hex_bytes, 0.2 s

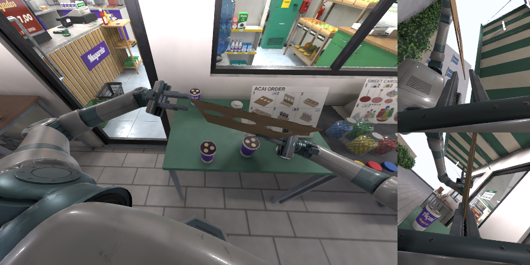R 271 459 369, -95 -28 15, 29 -57 77, 2. L -46 271 352, 79 -31 -54, 30 -57 76, 28. Base. Head 21 50. Camera 670, 0 77 64, 100 0 0

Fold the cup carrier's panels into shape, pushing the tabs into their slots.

800800800800800800FF480480497C800800800C7B800800800800800
